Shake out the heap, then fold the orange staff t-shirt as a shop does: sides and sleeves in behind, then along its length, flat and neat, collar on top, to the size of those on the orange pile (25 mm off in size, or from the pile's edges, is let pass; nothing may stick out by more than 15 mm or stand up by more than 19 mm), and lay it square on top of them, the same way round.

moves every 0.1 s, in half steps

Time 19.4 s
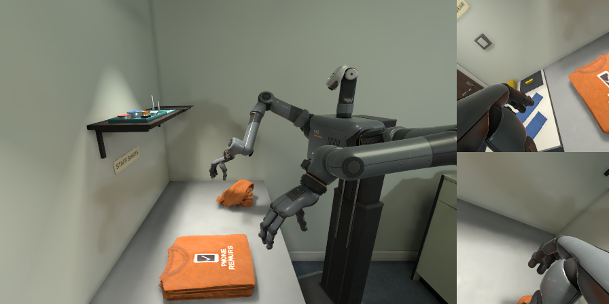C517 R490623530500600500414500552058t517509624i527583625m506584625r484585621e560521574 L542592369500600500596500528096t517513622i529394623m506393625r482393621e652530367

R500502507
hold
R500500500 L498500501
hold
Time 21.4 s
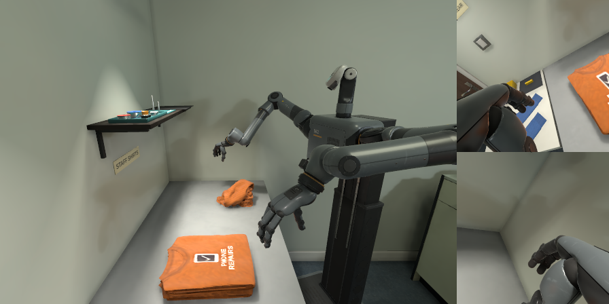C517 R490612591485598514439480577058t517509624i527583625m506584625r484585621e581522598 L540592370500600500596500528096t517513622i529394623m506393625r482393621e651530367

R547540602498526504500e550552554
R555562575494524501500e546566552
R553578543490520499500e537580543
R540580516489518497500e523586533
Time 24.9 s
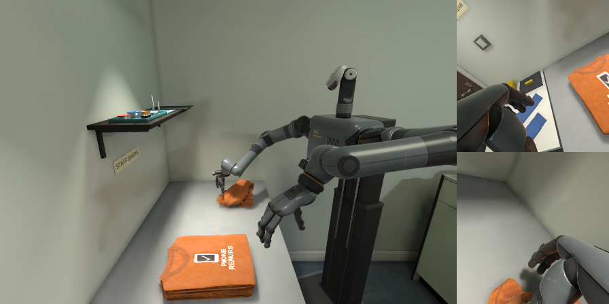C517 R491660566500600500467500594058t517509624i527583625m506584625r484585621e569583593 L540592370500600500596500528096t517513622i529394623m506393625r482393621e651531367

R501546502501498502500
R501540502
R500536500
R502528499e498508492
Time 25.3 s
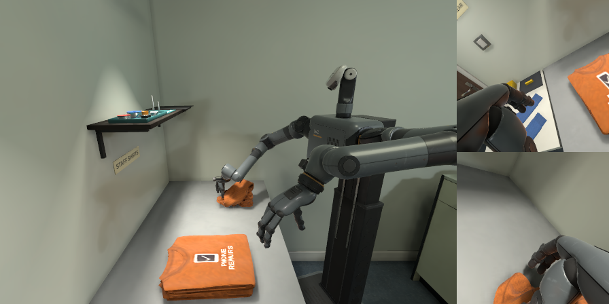C517 R491669567500600500466500594058t517509624i527583625m506584625r484585621e570587591 L540592370500600500596500528096t517513622i529394623m506393625r482393621e651531367

R502520499e497502495
R500510500
hold
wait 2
Rt500505500i500495500m500495500r500495500
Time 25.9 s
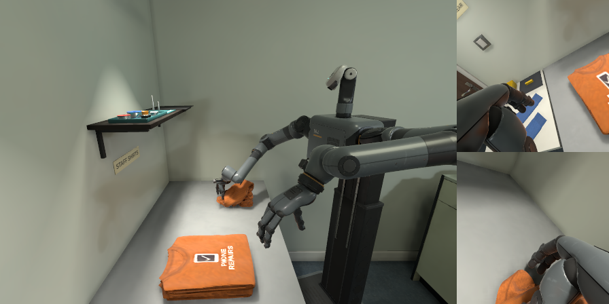C517 R491671566500600500466500594058t517509624i527583625m506584625r484585621e569588590 L540592370500600500596500528096t517513622i529394623m506393625r482393621e651530367

hold
Rm500495500r500495500
Rt500504500i500495500m500495500r500495500
Rt500504500i500495500m500495500r500495500
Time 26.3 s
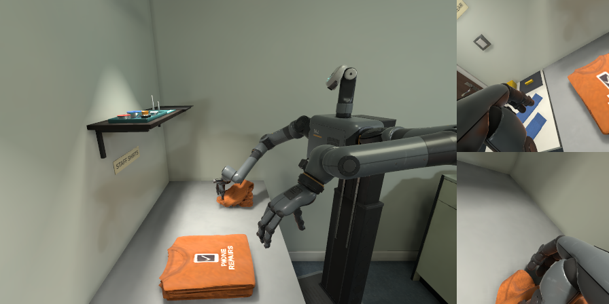C517 R491671566500600500466500594047t517514624i526578625m506578625r485579621e569588590 L540592370500600500596500528096t517513622i529394623m506393625r482393621e651530367

Rt500504500i500495500m500495500r500495500
Rt500504500i499495500m500495500r500495500
Rt500504500i499494500m500495500r500495500
Rt500504500i499494500m500495500r500495500
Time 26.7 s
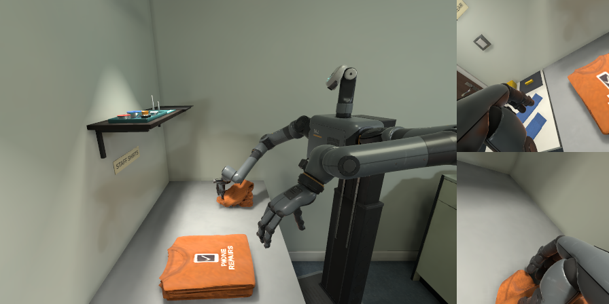C517 R491671566500600500466500594036t517519624i526571625m506572625r485572621e569588590 L540592370500600500596500528096t517513622i529394623m506393625r482393621e651530367

Rt500505500i499494500m500495500r500495500
Rt500505500i499494500m500495500r500494500
Rt500505500i499494500m500495500r500494500
Rt500505500i499494500m500495500r501494500
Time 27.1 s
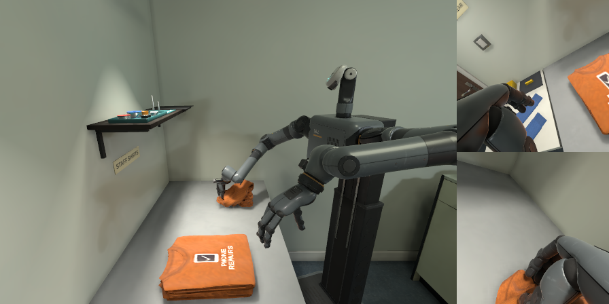C517 R491670566500600500466500594024t517524624i525564625m506566625r486566621e569588590 L540592370500600500596500528096t517513622i529394623m506393625r482393621e651530367

Rt500505500i499494500m500495500r501494500
Rt500505500i499494500m500495500r501494500
Rt500506500i499493500m500494500r501494500
Rt500506500i499493500m500494500r501494500
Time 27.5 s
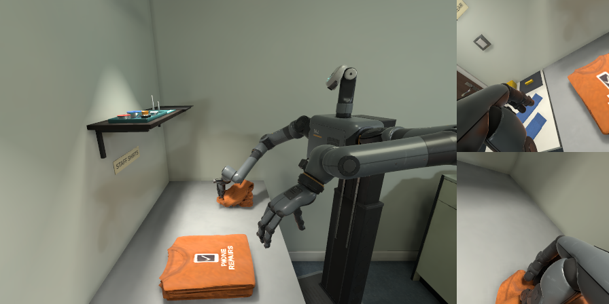C517 R491670566500600500466500594011t517530624i524557625m506559625r486558621e569588590 L540592370500600500596500528096t517513622i529394623m506393625r482393621e651530367

Rt500506500i499493500m500494500r501494500
Rt500506500i499493499m500494500r501494500
Rt500506499m500494499r501494499
Rt500506500m500494500r500494499
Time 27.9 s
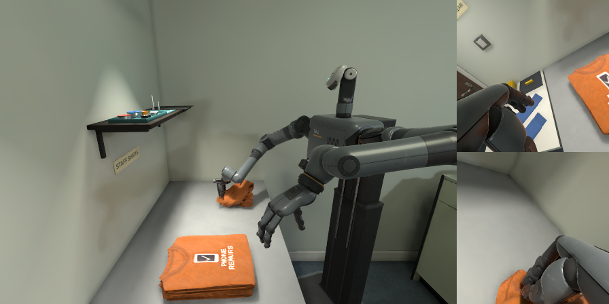C517 R491670566500600500466500594000t517537624i524549625m506552625r487551621e569588590 L540592370500600500596500528096t517513622i529394623m506393625r482393621e651530367

Rt500506500m500495500
Rt500506500r500498500
Rt500508499
Rt501514496i499493498m500496498
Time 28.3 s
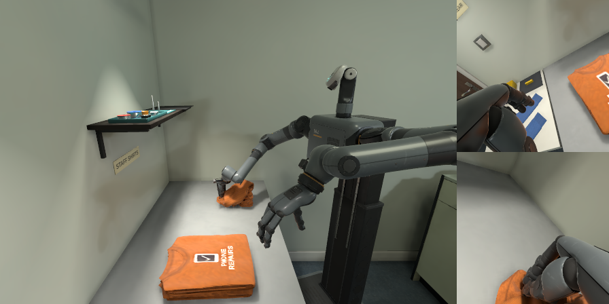C517 R491671566500600500466500594000t517540625i524551625m506548625r487547621e569588590 L540592370500600500596500528096t517513622i529394623m506393625r482393621e651530367

Rt503523490i499487494m500493496
Rt504530486i498481492m500491495
hold
hold
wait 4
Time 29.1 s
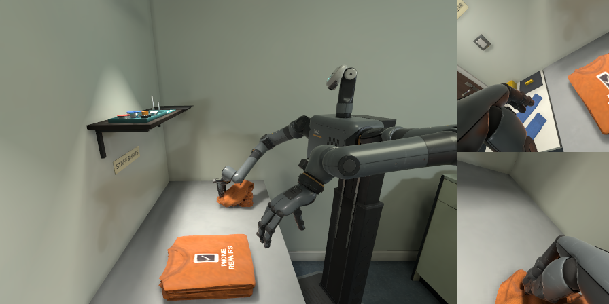C517 R491671566500600500466500594000t516543624i524549625m506547625r487547621e569588590 L540592370500600500596500528096t517513622i529394623m506393625r482393621e651530367

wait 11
R497496499500502500500t504524489i499487494m500496497r500503501
R495492499500504500500t502503497i501506501m500507500r499514502
R494490497500504500500t501478500i502525501m500528501r497532502
R493490495500504500500t500470501i503527500m500534502r497533501
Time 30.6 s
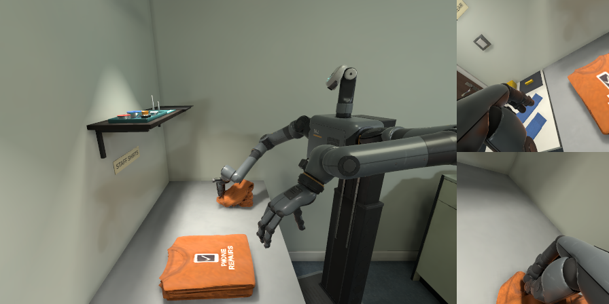C517 R490669566500600500468500595000t517541623i524557626m506555625r486561623e569588589 L540592370500600500596500528096t517513622i529394623m506393625r482393621e651530367

R491492496499506498500t500473502m500525500r498521499
R491494496499506498500t500483500i501513499m500512499r499507498
R494496497500506500500m500503498r500501498
R494496497500506500500t500496499m500502499
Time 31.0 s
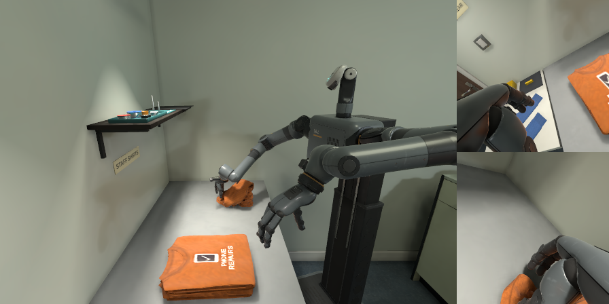C517 R489668565500600500472500596051t517513624i527581625m506581625r484582621e567588588 L540592370500600500596500528096t517513622i529394623m506393625r482393621e651530367

R495498499500506500500
R495500499500506500500
R495504499500506500500
R495506499500504500500
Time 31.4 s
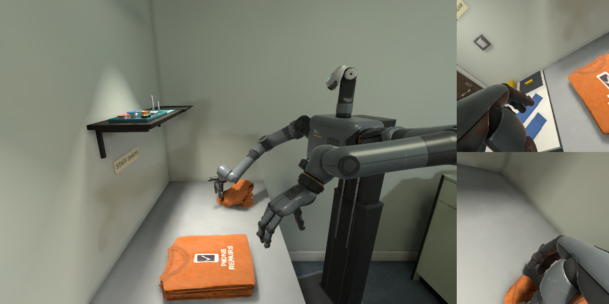C517 R487668565500600500477500597054t517512624i527582625m506582625r484582621e566589585 L540592370500600500596500528096t517513622i529394623m506393625r482393621e651530367

R497508499500504500500
R497508499500504500500
R497506499500504500500
R499504498
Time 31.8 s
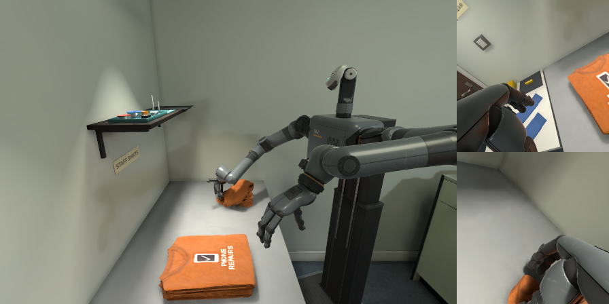C517 R487670565500600500479500598054t517512624i527582625m506582625r484582621e565590584 L540592370500600500596500528096t517513622i529394623m506393625r482393621e651530367

R500502500501502502500
hold
hold
hold
R500502500
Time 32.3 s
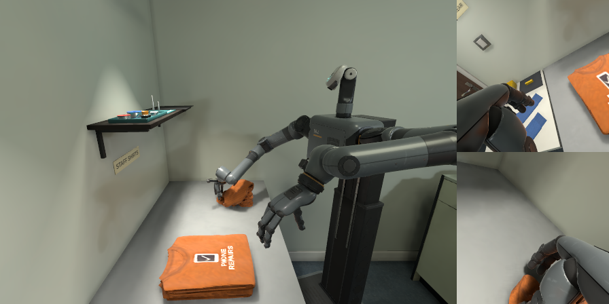C517 R486670565500600500480500598054t517512624i527582625m506582625r484582621e565591583 L540592370500600500596500528096t517513622i529394623m506393625r482393621e651530367

R500506500
R500508500
R500508500
R502510499
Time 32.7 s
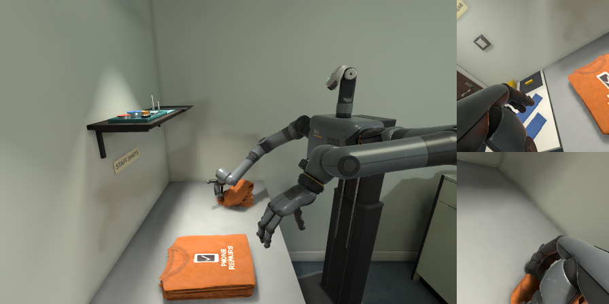C517 R486672565500600500480500598054t517512624i527582625m506582625r484582621e565591583 L540592370500600500596500528096t517513622i529394623m506393625r482393621e651530367

R502510499
R500508500
R500508500
R500508500
